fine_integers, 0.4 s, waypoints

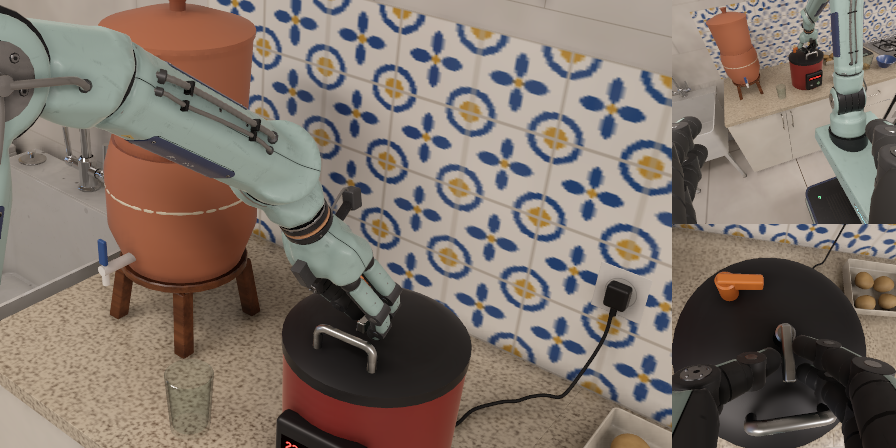R 2 -782 281, -15 -50 -86, -99 5 14, 12, tips 0 -14 175, 15 17 179, -15 24 181. L 394 95 619, -20 -85 -48, -96 26 -6, 152, tips 0 92 177, 15 -91 178, -15 -91 178. Camera -487 -25 901, 51 -71 -48, -79 -61 6
189,-78195,28124,18568,-18799,3529,1193,0,-1405,17497,1517,1721,17938,-1517,2356,18115,39371,9538,61914,13011,-17597,8370,15230,0,9205,17655,1517,-9064,17799,-1517,-9064,17799

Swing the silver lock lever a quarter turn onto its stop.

716,-75676,33185,19597,-17939,3858,4064,0,-3371,17640,1517,3224,17811,-1517,3381,17823,39398,9501,61915,13008,-17597,8371,15230,0,9206,17655,1517,-9065,17799,-1517,-9065,17799
